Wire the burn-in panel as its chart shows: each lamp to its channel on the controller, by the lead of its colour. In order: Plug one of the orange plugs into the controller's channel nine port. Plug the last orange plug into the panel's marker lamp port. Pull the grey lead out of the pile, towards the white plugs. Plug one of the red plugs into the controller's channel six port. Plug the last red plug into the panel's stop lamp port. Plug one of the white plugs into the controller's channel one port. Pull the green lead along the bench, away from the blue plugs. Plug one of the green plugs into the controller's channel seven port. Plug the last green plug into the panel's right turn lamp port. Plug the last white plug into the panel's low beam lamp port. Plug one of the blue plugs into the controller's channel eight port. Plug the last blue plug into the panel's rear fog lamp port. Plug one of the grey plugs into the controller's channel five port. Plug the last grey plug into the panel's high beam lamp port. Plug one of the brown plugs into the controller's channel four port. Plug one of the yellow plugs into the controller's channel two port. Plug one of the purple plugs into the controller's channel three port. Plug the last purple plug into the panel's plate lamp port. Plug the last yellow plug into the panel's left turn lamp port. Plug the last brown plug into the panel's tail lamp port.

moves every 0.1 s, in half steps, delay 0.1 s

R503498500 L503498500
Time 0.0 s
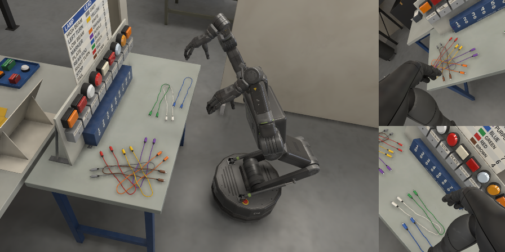C547 R527732591500600500401500484096t515488623i521606624m504606625r487607622l472604602e574737647 L554733496500600500599500516096t515512623i521394624m504394625r487393622l472396602e608741454

Lm500502500
Li498500500m500519499r500511501l500502501
Li496500500m500544485r500542494l502524507
Li495500500m501554462r502563467l506554496
Lm502539457r503549448l507560468
Li498500500m502516471r502521458l505536455
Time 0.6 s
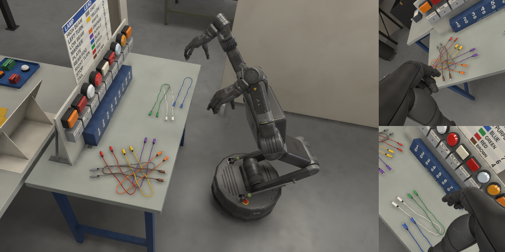C547 R527732591500600500401500484096t515488623i521606624m504606625r487607622l472604602e574737647 L554733496500600500599500516080t515512623i517394624m505441608r488440612l474426609e608741454

Ll501510466
Lm500501494l500499485
Lm500500495r500500498
Rm500498500 Lr500500498l500499497
Ri498500500m500481499r500489501l500498501 Lr500500498
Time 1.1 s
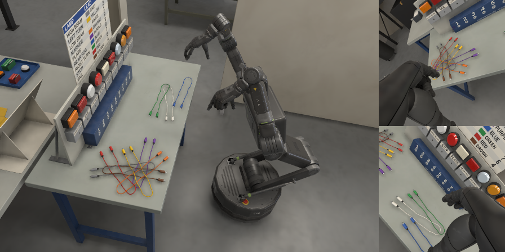C547 R527732591500600500401500484096t515488623i521606624m504606625r487607622l472604602e574737647 L554733496500600500599500516072t515512623i515394624m506457576r490461570l478461561e608741454

Ri496500500m500456485r500458494l502476507 Lr500500498
Ri495500500m502446462r502437467l506446496 Ll501500500
Rm502461457r503451448l507440468 Lr500499499
Ri498500500m502484471l505464455 Lr500499499
Rl501490466
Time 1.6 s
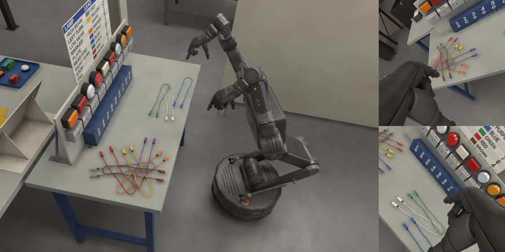C547 R527732591500600500401500484073t515488623i516604624m506547590r489542589l477548596e574737647 L554733496500600500599500516072t515512623i515394624m506456574r490461567l479461560e608741454

Rm500499494l500501485
Rm500500495r500500498
R504492502r500501496l500501497 L504492502
R507480502r500501496e495492497 L507482502e504486502
R510466502500500503500r500500498e493480498 L510466502500500503500e508472501
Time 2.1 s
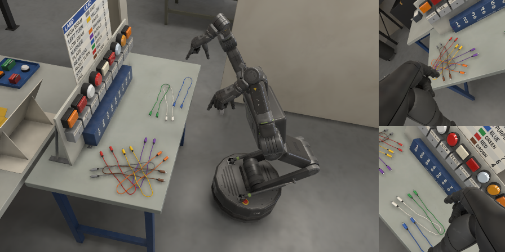C547 R527731591500600500401500484072t515488623i515606624m506544575r490539569l479539560e574737647 L554733496500600500599500516072t515512623i515394624m506456574r490460566l479461560e608740454

R511454501r500500499e499466498 L511454501e508460501
R510448502e502458493 L508448501e502456506
R506442501e503454488 L504442502e499454511
R500448500e504456492 L501448502e499456508
R499454498e506456495 L500454500e501458504
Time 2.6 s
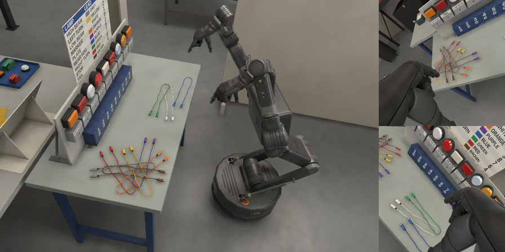C547 R530719592499600500401499484072t515488623i515606624m506544574r490540566l478539559e575728645 L556721497499600500599501516072t515512623i515394624m506456574r490460566l479461560e610730456

R500454500e509456498 L500454500e503458503
R503454500e509456498 L501454502e504456505
R501454502e507456497 L503454500e504458505
R500458500e506460498 L501458502e504462502
R500460500e506460498 L500460500e503460503
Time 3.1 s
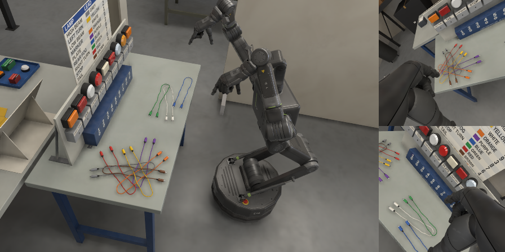C547 R529708592499600500401499484072t515488623i515606624m506544574r490540566l478539559e577717644 L556709497499600500599501516072t515512623i515394624m506456574r490460566l479461560e610719457

R500460500e506460498 L498458501e503460503
R500456500e507458497 L500454500e502460506
R500456500e506458495 L500456500e501460504
R500456500e506458495 L500458500e501460504
R498458501e505460496 L500460500e501462504
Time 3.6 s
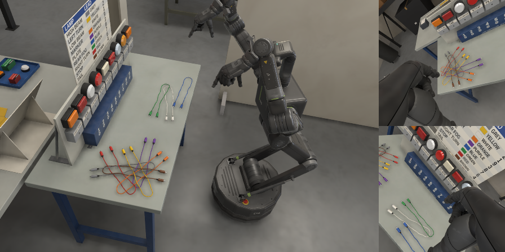C547 R529697591499600500401499484072t515488623i515606624m506544574r490540566l478539559e578706643 L555698496499600500599501516072t515512623i515394624m506456574r490460566l479461560e611709459

R498460501500500500500e503462497 L498460501500500500500e501462504
R498468501e500464500 L498466501e500464500
R499476498e498470504 L497476500e502470496
R497488500e497486503 L499488498e501484494
hold
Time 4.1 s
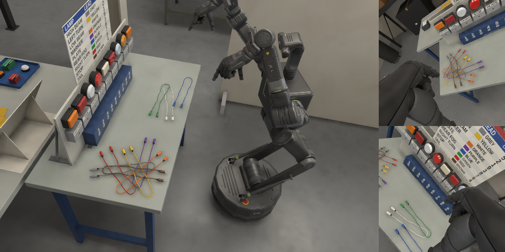C547 R528689591500600500401500484072t515488623i515606624m506544574r490540566l478539559e579696643 L555690497499600500599501516072t515512623i515394624m506456574r490460566l479461560e611699459

R501500502499500498500
L501496502500500500500
R504496502500500500500
hold
R503496500
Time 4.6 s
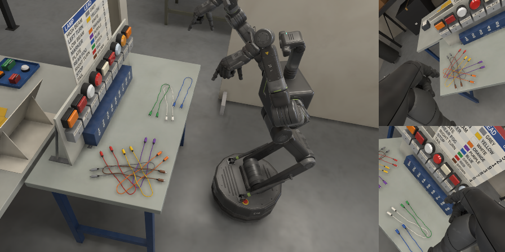C547 R527689591500600500401500484072t515488623i515606624m506544574r490540566l478539559e578696643 L554690496500600500599500516072t515512623i515394624m506456574r490460566l479461560e611699459

L500498500
L493498498498502504500
L485498497493506508500
L476498496490510513500
L467496493487512518500
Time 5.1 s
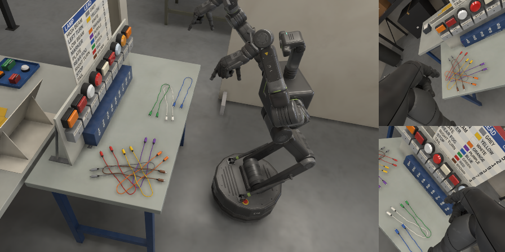C547 R527689591500600500401500484072t515488623i515606624m506544574r490540566l478539559e578696643 L551690496496600497599504513072t515512623i515394624m506456574r490460566l479461560e611700458

L458496490482514522500
L453494489477516526500e485520491
L446490487474518531500e484524490
L440484486466520535500e486528488
L439478485459522538500e487530487
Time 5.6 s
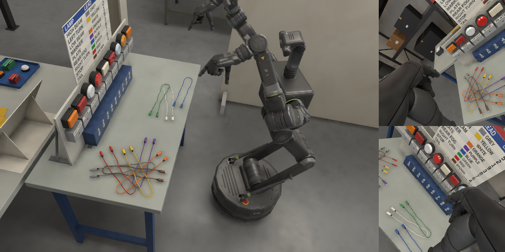C547 R527689591500600500401500484072t515488623i515606624m506544574r490540566l478539559e578696643 L538688492472594481596527496072t515512623i515394624m506456574r490460566l479461560e608704456

L442470485453522543500e486532486
L445464485445522547500e486536483
L447456489436522548500e486538483
L457448494429520552500e488542482
L467440501423516554500e488546482
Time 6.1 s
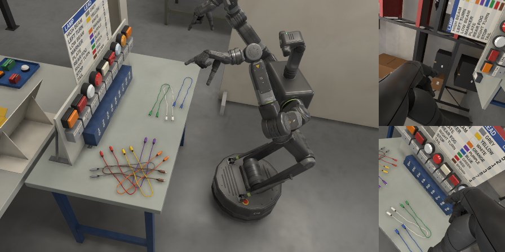C547 R527688591500600500401500484072t515488623i515606624m506544574r490540566l478539559e578696643 L521678488435559452576551459072t515512623i515394624m506456574r490460566l479461560e604712453

L482434509413512557500e488550482
L499428521406508562500e492548481
L520426528403502565500e498548478
L538428531407498567500e506546475
L554436529413494567500e515546470
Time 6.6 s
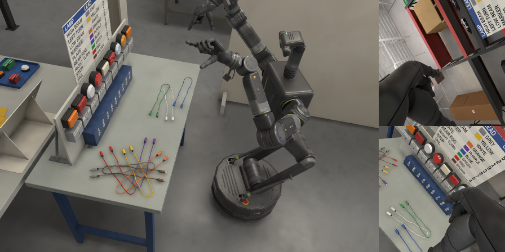C547 R527689591500600500401500484072t515488623i515606624m506544574r490540566l478539559e578696643 L519658492421474444548533418072t515512623i515394624m506456574r490460566l479461560e602723449

L566448531419494565500
L574466541416492565500
L579482557412490563500
L580506571408488561500
L579530580405486558500
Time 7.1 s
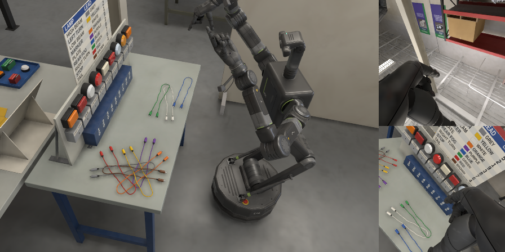C547 R527688591500600500401500484072t515488623i515606624m506544574r490540566l478539559e578696643 L538647504460409487546493411072t515512623i515394624m506456574r490460566l479461560e607732441

L571558582401484556500
L557586577400484552500e529518479
L541612567398482546500e531516481
L527630553399482540500e529516482
L513646533398482536500e530514483
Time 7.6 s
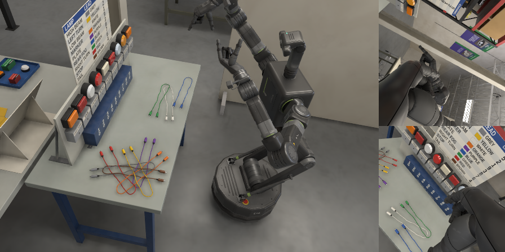C547 R527688591500600500401500484072t515488623i515606624m506544574r490540566l478539559e578696643 L554668526498423564570454446072t515512623i515394624m506456574r490460566l479461560e615737436

L500652510400482532500e530514483
L493658488402480525500e530514483
Re499502498 L485652466405480519500e528512487
Re497498500 L483646444406480514500e527510489
L482634427409478509500e528508490
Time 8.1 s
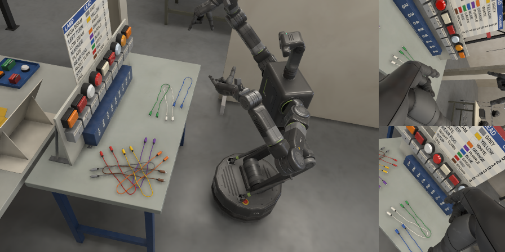C547 R527688591500600500401500484072t515488623i515606624m506544574r490540566l478539559e578697642 L552711525495498600587451503072t515512623i515394624m506456574r490460566l479461560e623742431

L487622413416478504500e527508492
L492606404423478500500e525508493
L497590400428478496500e521510494
L501576399434478494500
L507560400440480492500
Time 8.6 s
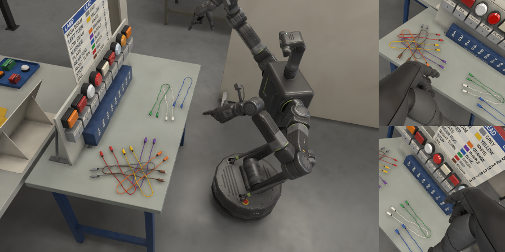C547 R527688591500600500401500484072t515488623i515606624m506544574r490540566l478539559e578696642 L548742499477561576583471548072t515512623i515394624m506456574r490460566l479461560e630744429

L513546408447480491500
R503498503 L518536414453480492500e514506499
L520526425460482491500
L518520437467484491500
L516514446473486491500
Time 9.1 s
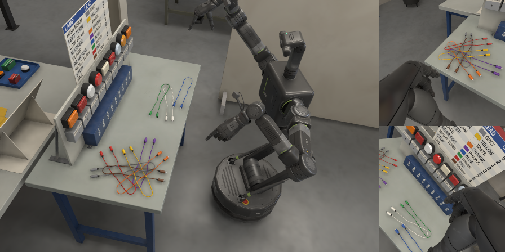C547 R527688591500600500401500484072t515488623i515606624m506544574r490540566l478539559e578696643 L552754475473588539571491569072t515512623i515394624m506456574r490460566l479461560e636746427

L515508458478488495500
L513504469483492495500
L511502481489494496500
L507500492
hold
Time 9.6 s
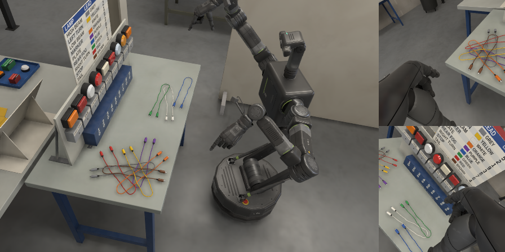C547 R527688591500600500401500484072t515488623i515606624m506544574r490540566l478539559e578696643 L555756465474594523565499576072t515512623i515394624m506456574r490460566l479461560e638745427

L501498502498500501500
hold
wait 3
L501496504
hold
L501496504
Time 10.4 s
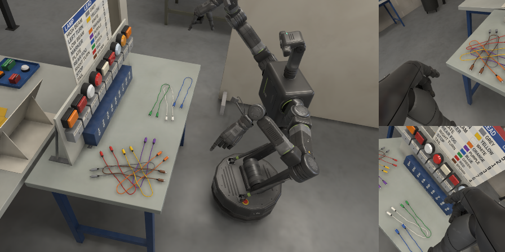C547 R527688591500600500401500484072t515488623i515606624m506544574r490540566l478539559e578696643 L555756465474594522565500576072t515512623i515394624m506456574r490460566l479461560e638746427

hold
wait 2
B502501499
B507505496
B515510491
B523516485
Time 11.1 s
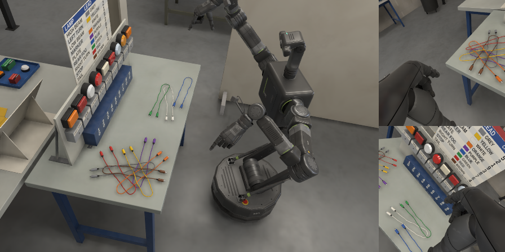C547 R527688591500600500401500485072t515488623i515606624m506544574r490540566l478539559e577696642 L554756465474594522565500576072t515512623i515394624m506456574r490460566l479461560e636745426

B531522481
B538527477
B545531473
B550533470
B553535468
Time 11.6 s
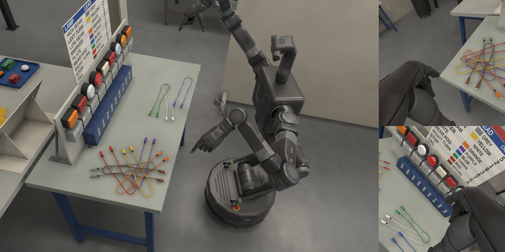C547 R514688586500600500400500492072t515488623i515606624m506544574r490540566l478539559e568696632 L531756458476594524571500570072t515512623i515394624m506456574r490460566l479461560e610745413

B556537466
B557538465
B558539464
L500498503 B556538465
B554536467
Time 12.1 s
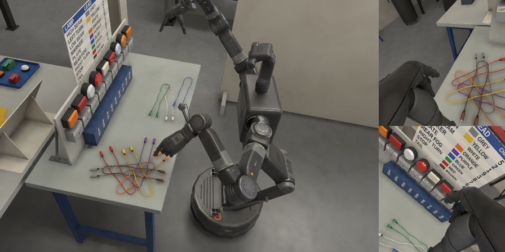C547 R490688579500600500400500505072t515488623i515606624m506544574r490540566l478539559e550696619 L491756450479594527579500561072t515512623i515394624m506456574r490460566l479461560e564745396

B550533470
B545530473
B538526477
B531521481
B523516486
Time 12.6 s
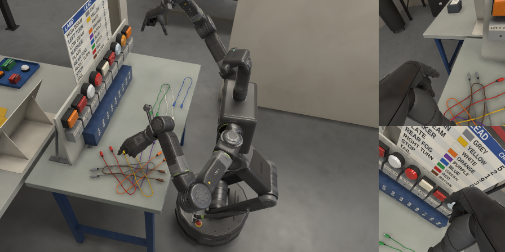C547 R469689576500600500401500515072t515488623i515606624m506544574r490540566l478539559e534696609 L456756448482594529585500552072t515512623i515394624m506456574r490460566l479461560e523745386

B514511491
B506505496
hold
hold
hold
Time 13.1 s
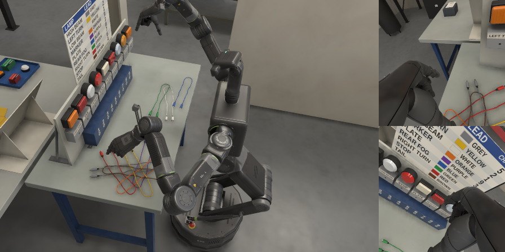C547 R464688575500600500402500518072t515488623i515606624m506544574r490540566l478539559e529696607 L447756447483594530587500549072t515512623i515394624m506456574r490460566l479461560e512745383

hold
hold
hold
hold
hold
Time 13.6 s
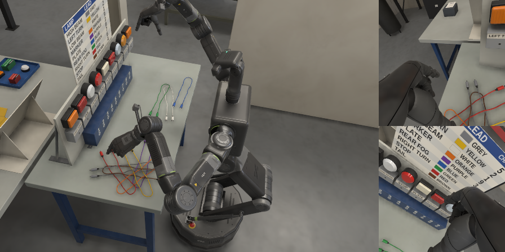C547 R464688575500600500402500518072t515488623i515606624m506544574r490540566l478539559e529696606 L447756447483594530587500549072t515512623i515394624m506456574r490460566l479461560e512745384

R507514512498502501500t500502501i500498501e512506518 L507516499t500498501i500502501
R509534521496506501500t500507502i500493502e526512538 L509538495500498500500t500493502i500507502
R514558537493514501500t500512501i500488501e540522560 L514566492499494498500t500488501i500512501
R519576546490522503500t500513500i500489500e542536571 L520582489499492498500t500487500i500511500
R523592554485528504500t500509500i500492498e543552579 L523600487497490500500t500491500i500508498
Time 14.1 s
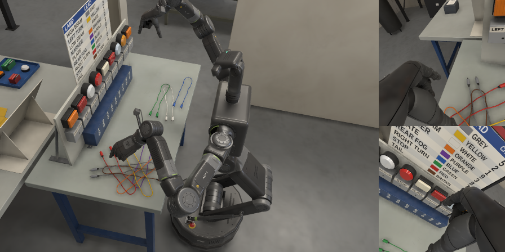C547 R465695578499600498403500523061t515494625i515597626m506544574r490540566l478539559e534698613 L448763446483594529586500551061t515506625i515403626m506456574r490460566l479461560e516747381

R524598555484530505500i499491489 L523608484498488501500i500509489
R522600557484534505500i500488482 L525612483499488498500i500512483
R522600557485534507500t500500497i501490485 L528610480499488498500t500500497i501509485
R521600555485534507500t501505493i502491493 L530608476499488498500t500495492i500502492
R522602557486534508500t501510485i502490499 L534606472497488500500t500489484i500501498
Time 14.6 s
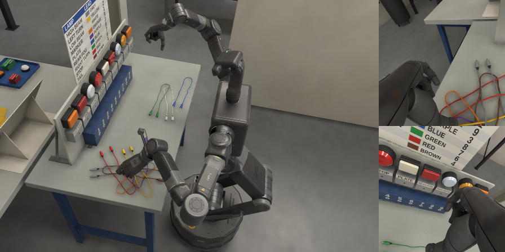C547 R470720591492599486413500549042t515504624i516578609m506544574r490540566l478539559e545714632 L454791441481595526581500559042t515496624i516422609m506456574r490460566l479461560e526752377

R523600554486534508500t500510484i500495500 L537596470497488500500t500490484
R523598554488532510500t500509489i500495500 L541582467499490498500t500493496i500504500
R520594551489528509500t500510495i500496500 L536560471t500492504i501511497m500500498r500500497l500500498
R519588546492524509500t501510499 L530542476t501499497i500499500m499500500r500500499l500501500
R514568537495516507500t500503499i500497499 L516520487500498500500t500497496i500502500m500500499r500500499l500500499
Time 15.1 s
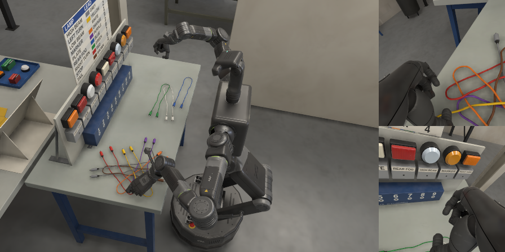C547 R476745605478595479430500571021t516519607i517567608m506544574r490540566l478539559e560732643 L463814434479595523575500566025t515482612i517427607m506456574r490460566l479461559e535751374

R508548527497510503500t501507497i502490495m500500498r500501498l501500498 L505506493t500503495i499494502m500500501r500500501l500500501
R503524513t501501500i500499500m500500501r500501500l501500500
Rt501502501i500503502m500500501r500500501
Rt500501501i499505502l500500501 Li500499500
Rt500501500
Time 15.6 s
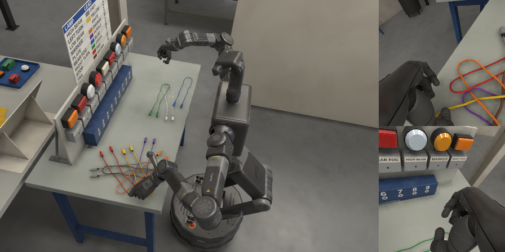C547 R478756610473594478436500577012t517527606i518564607m506543574r490541566l479539559e567739645 L465817432479595523575500567028t516482607i516423608m506456574r490460566l479461559e537751374

hold
hold
L498500501
R497498503 L497500500
L496500498
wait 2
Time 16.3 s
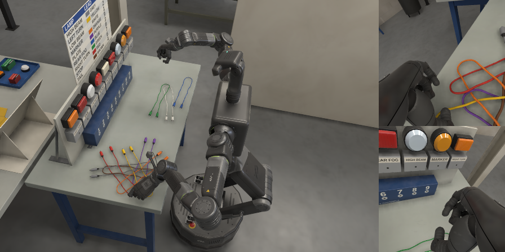C547 R478756611474594478436500577011t517528606i517566608m506543574r490540566l479539559e567739645 L465817432479595523575500567028t516483607i516423608m506456574r490460566l479461559e537751374

hold
L490508516500490500500
L479518535500480500500
L472530545500470500500
L474538544497466500500e397554544
L481540531497476500500
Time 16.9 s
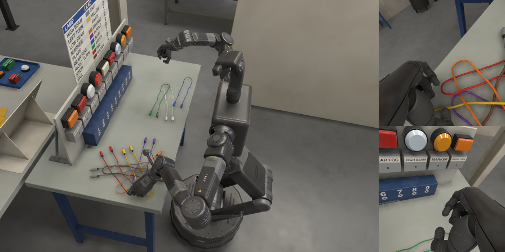C547 R478756611474594478436500577011t517528606i517566608m506543574r490540566l479539559e567739645 L462820437477595521566500575028t516483607i516423608m506456574r490460566l479461559e525757378

L490532516500488500500
L500520503
hold
hold
hold
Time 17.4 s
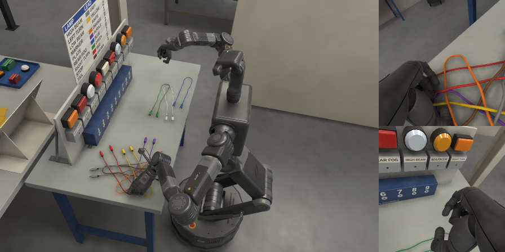C547 R478756611474594478436500577011t517528606i517566608m506543574r490540566l479539559e567739645 L459826441474595518556500583027t517482606i516424607m506456574r490460566l479461559e515763383

Lt499502500
hold
hold
hold
L500510500t500496500i500505500
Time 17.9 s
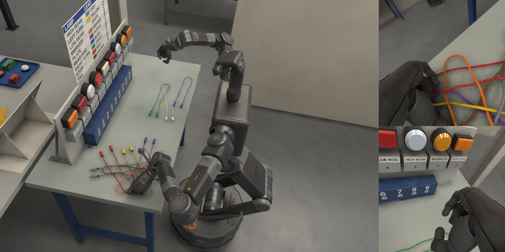C547 R478756611474594478436500577011t517528606i517566608m506543574r490540566l479539559e567739645 L459826441474595518557500582027t516482606i516424607m506456574r490460566l479461559e515763383

hold
hold
Lt500496500i500504500
Li500504501
Li500504501
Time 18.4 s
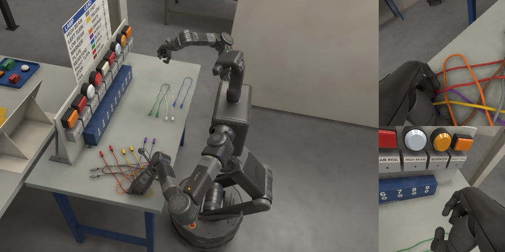C547 R478756611474594478436500577011t517528606i517566608m506543574r490540566l479539559e567739645 L459826441474595518557500582023t517480606i517429607m506456574r490460566l479461559e515763383

Li501504501
Lt500495501i501505501
Li501505500
Lt500495500i500505500
Lt500495500i500505500
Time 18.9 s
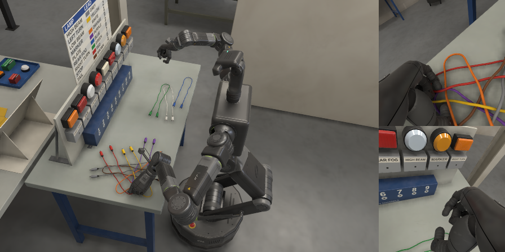C547 R478756611474594478436500577011t517528606i517566608m506543574r490540566l479539559e567739645 L459826441474595518557500582016t518477606i518436608m506456574r490460566l479461559e515763383

Lt500495500i500505500
Lt499495500i500505500
Lt499495500i500505500
Lt499495500i500505500
Lt499495500i500505500
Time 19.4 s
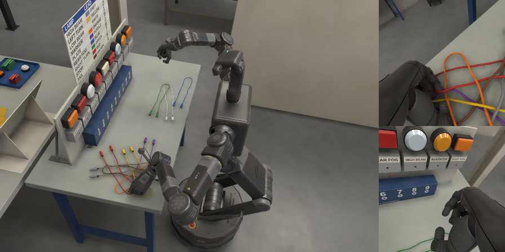C547 R478756611474594478436500577011t517528606i517566608m506543574r490540566l479539559e567739645 L459826441474595518556500583007t518472606i518442608m506457574r490460566l479461559e515763383

Lt499495500i500505500
Lt499495500
Lt499495500i500505500
Lt499495500
Li501505499
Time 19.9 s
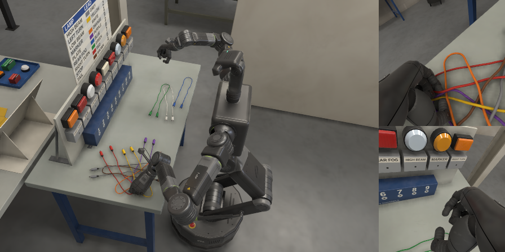C547 R478756611474594478436500577011t517528606i517566608m506543574r490540566l479539559e567739645 L459826441474595517556500583000t518467606i519446608m506457574r490460566l479461559e515763383

Lt499495500i500501500
Lt500496498i501504498
Lt501487493i503512492m500500498r500499498l500500498
Lt502479487i504519485m500500497r500500497l501500497
Lt503477485i505520484m500500497r500500497
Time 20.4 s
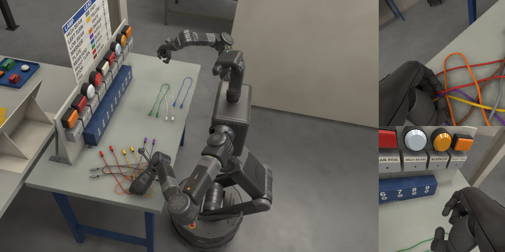C547 R478756611474594478436500577011t517528606i517566608m506543574r490540566l479539559e567739645 L459826441474595517556500583000t518463605i519449607m506457573r490460565l478461559e515763383

Lm500500497r500500497l501499497
Lt502478487m500500497r500500497
Lm500500497r500500497l500500498
Lm500500497r500500497l500500498
Lm500500497l500499498
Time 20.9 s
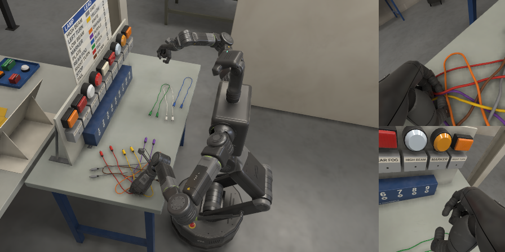C547 R478756611474594478436500577011t517528606i517566608m506543574r490540566l479539559e567739645 L459826441474595517556500583000t519462604i520449605m506456568r490460560l479460555e515763383

Lm500500497r500499498l500499498
Lm500500497r500499498l500499498
Lm500499498
Lm500499498r500499499l500499499
hold
